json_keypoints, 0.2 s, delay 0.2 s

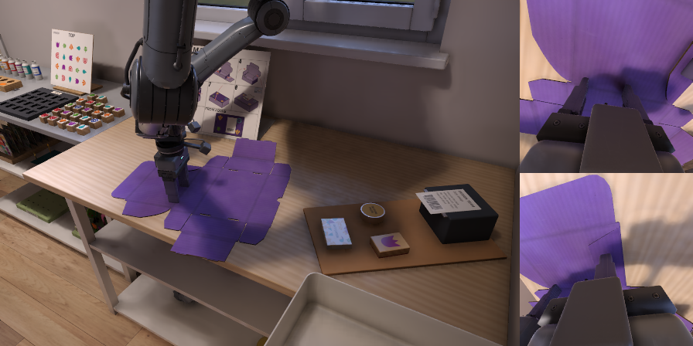R 261 -191 19, 3 13 -99, -26 -96 -14, 0. L 219 -62 15, 0 0 -100, -18 -98 0, 64. Base. Camera -44 768 619, 4 -83 -55, -100 -3 -3
{"right": {"points": [256.8, -206.8, 137.8, 263.5, -181.3, 20.3, 258.3, -200.5, 17.6]}, "left": {"points": [219.4, -61.8, 134.8, 211.9, -102.8, 14.8, 226.8, -20.5, 14.9]}, "base": [0.0, 0.0, 0.000]}

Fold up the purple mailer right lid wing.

{"right": {"points": [253.2, -217.3, 170.7, 259.6, -195.5, 52.4, 254.1, -215.9, 50.2]}, "left": {"points": [217.2, -60.6, 125.9, 210.2, -100.9, 5.5, 224.8, -18.2, 6.3]}}
